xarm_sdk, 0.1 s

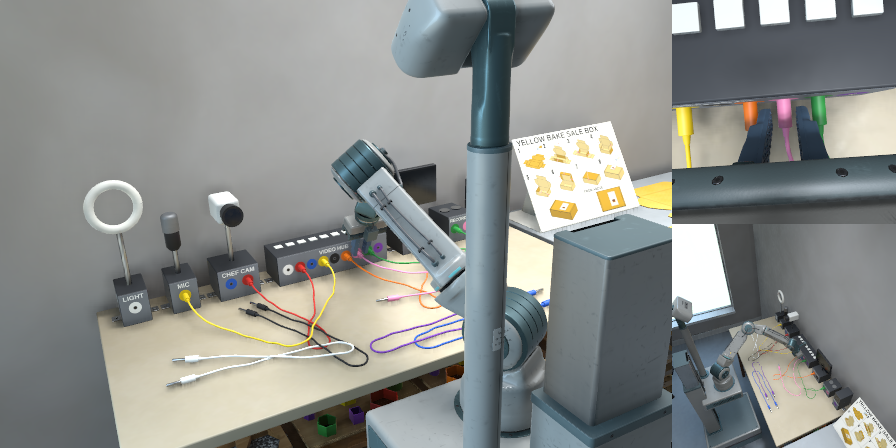R 720 -52 63, 43 0 -90, 1 -100 0, 22. Base. Camera -633 593 703, 86 -37 -35, -41 -91 -6
arm.set_servo_cartesian([720.2, -52.1, 62.9, 179.8, -25.6, 0.4])
arm.set_gripper_position(172)
base.move(0.0, 0.0, 0.0)

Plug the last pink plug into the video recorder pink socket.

arm.set_servo_cartesian([698.4, -54.1, 85.3, 179.8, -25.6, 3.9])
base.move(-0.1, 0.0, 0.0)
